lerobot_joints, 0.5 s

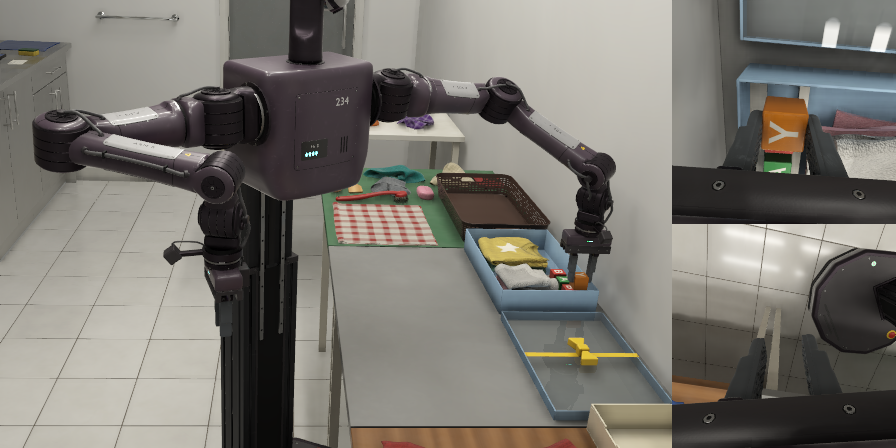R joints 92 95 -101 138 -84 -7 62, 283 -339 1011, 0 0 -100, -94 34 0, 30. L joints 78 77 -110 61 -61 12 42, 386 630 891, -1 0 -100, -59 -81 0, 34. Torso joints 831. Base. Camera 1364 -986 1705, -72 60 -37, 63 78 4
{"right_j1.pos": 92.1, "right_j2.pos": 94.9, "right_j3.pos": -101.3, "right_j4.pos": 137.5, "right_j5.pos": -83.8, "right_j6.pos": -6.9, "right_j7.pos": 62.2, "right_grip.pos": 27, "left_j1.pos": 78.3, "left_j2.pos": 76.5, "left_j3.pos": -110.1, "left_j4.pos": 60.6, "left_j5.pos": -60.9, "left_j6.pos": 12.2, "left_j7.pos": 42.0, "left_grip.pos": 31, "t1.pos": 830.9, "forward.pos": 0.0, "left.pos": 0.0, "turn_left.pos": 0.0}

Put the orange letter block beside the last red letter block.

{"right_j1.pos": 92.1, "right_j2.pos": 94.9, "right_j3.pos": -101.3, "right_j4.pos": 137.5, "right_j5.pos": -83.8, "right_j6.pos": -7.0, "right_j7.pos": 62.2, "right_grip.pos": 27, "left_j1.pos": 71.5, "left_j2.pos": 72.1, "left_j3.pos": -110.5, "left_j4.pos": 55.7, "left_j5.pos": -54.3, "left_j6.pos": 14.9, "left_j7.pos": 43.8, "left_grip.pos": 27, "t1.pos": 831.0, "forward.pos": -0.1, "left.pos": 0.1, "turn_left.pos": 0.0}
